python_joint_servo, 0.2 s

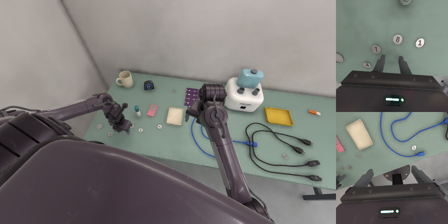R joints 18 -8 -40 93 15 -113 26, 442 45 234, 0 0 -100, 0 -100 0, 110. L joints -8 61 -23 88 -57 -28 90, 318 426 28, 0 0 -100, 10 -99 0, 38. Torso joints 902. Base. Camera 117 36 799, 48 25 -84, 46 -89 0
right.servo_j([0.316, -0.136, -0.701, 1.630, 0.265, -1.970, 0.460])
right.gripper.move(0.110)
left.servo_j([-0.145, 1.072, -0.395, 1.544, -0.992, -0.485, 1.566])
left.gripper.move(0.038)
torso.move(0.902)
base.move(0.000, 0.000, 0.000)

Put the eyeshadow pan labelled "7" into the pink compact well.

right.servo_j([0.315, -0.134, -0.701, 1.633, 0.265, -1.971, 0.460])
left.servo_j([-0.143, 1.098, -0.377, 1.523, -1.007, -0.448, 1.554])
